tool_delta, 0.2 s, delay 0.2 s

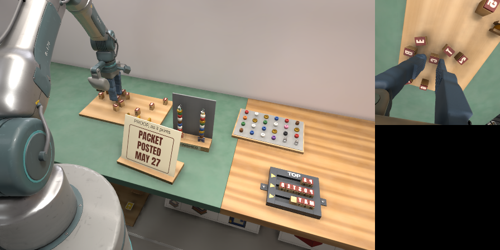R -301 644 932, -1 100 -1, -24 -1 -97, 26. Base. Camera 686, 1 65 76, 100 -2 0

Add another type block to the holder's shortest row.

R500499510500500500500 B500500500
